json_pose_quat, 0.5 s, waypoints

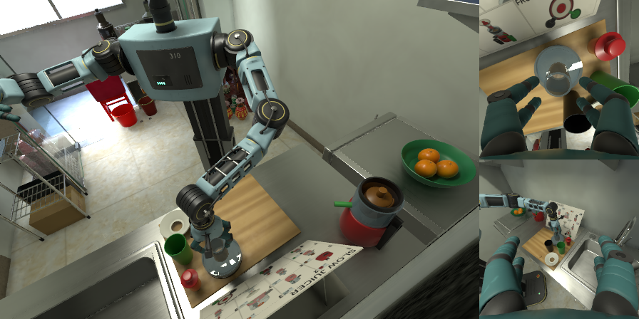R 526 -274 556, 17 88 -45, 97 -23 -10, 112, tips 19 -66 131, 19 66 131, -19 66 131, -19 -66 131. L 565 179 156, 0 0 -100, 32 -95 0, 57, tips 19 37 131, 19 -37 131, -19 -37 131, -19 37 131. Base. Camera 828 372 825, -66 -18 -73, -13 98 -12
{"right": {"position": [0.526, -0.274, 0.556], "rotation": [0.357, -0.685, -0.506, -0.385], "gripper": 0.112, "thumb": [0.019, -0.066, 0.131], "index": [0.019, 0.066, 0.131], "middle": [-0.019, 0.066, 0.131], "ring": [-0.019, -0.066, 0.131]}, "left": {"position": [0.565, 0.179, 0.156], "rotation": [0.000, 0.987, 0.162, -0.001], "gripper": 0.057, "thumb": [0.019, 0.037, 0.131], "index": [0.019, -0.037, 0.131], "middle": [-0.019, -0.037, 0.131], "ring": [-0.019, 0.037, 0.131]}, "base": [0.000, 0.000, 0.000]}

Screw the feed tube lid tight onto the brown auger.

{"right": {"position": [0.527, -0.274, 0.556], "rotation": [0.358, -0.685, -0.505, -0.385]}, "left": {"position": [0.564, 0.181, 0.104], "rotation": [-0.002, 0.986, 0.167, 0.002], "gripper": 0.058}}
